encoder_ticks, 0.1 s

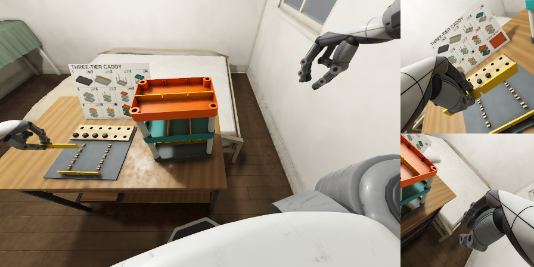R joints 96 130 -72 130 -75 69 -154, 363 -402 420, 1 1 -100, 100 -1 1, 19, tips 16 33 134, 26 68 135, 6 68 136, -10 43 71. L joints 88 102 -116 126 48 -19 52, 561 426 204, 10 -4 -99, -94 32 -11, 0, tips 17 -42 134, 25 -57 136, 7 -57 135, -11 -38 69. Torso joints 695. Base. Head -17 52. Camera 125 -22 627, 59 -18 -79, -30 -95 0
3146,3524,1227,3527,1192,2834,298,19,16,33,134,26,68,135,6,68,136,-10,43,71,3055,3212,733,3478,2595,1827,2639,0,17,-42,134,25,-57,136,7,-57,135,-11,-38,69,695,0,0,2048,1852,2635

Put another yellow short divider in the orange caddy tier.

3146,3524,1227,3527,1193,2834,298,19,16,33,134,26,68,135,7,68,136,-10,43,71,3166,3246,757,3504,2830,1731,2463,0,21,-63,125,23,-47,131,6,-47,129,-11,-38,69,695,0,0,2048,1852,2635
